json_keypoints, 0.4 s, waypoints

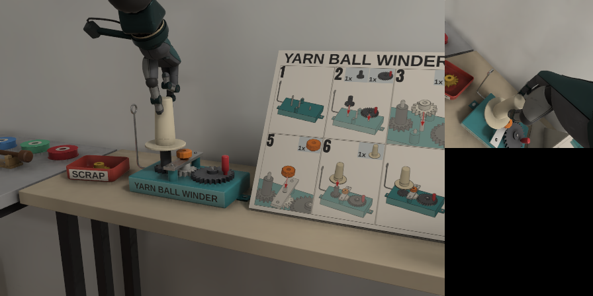R 663 -86 907, 1 0 -100, 99 -16 1, 15, tips 13 26 124, 16 68 125, 6 44 63. Base. Camera -150 -388 1062, 94 22 -27, 22 -97 -2
{"arm": {"points": [662.0, -85.4, 1026.8, 645.6, -83.0, 906.7, 680.4, -88.7, 907.0], "thumb": [13.4, 26.0, 123.9], "index": [15.5, 68.1, 124.9], "middle": [6.3, 44.5, 63.1]}, "base": [0.0, 0.0, 0.000]}

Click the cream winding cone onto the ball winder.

{"arm": {"points": [662.6, -86.0, 1012.5, 652.7, -84.6, 892.5, 672.6, -88.0, 892.5], "thumb": [17.6, 58.7, 111.2], "index": [20.6, 36.3, 112.1]}}
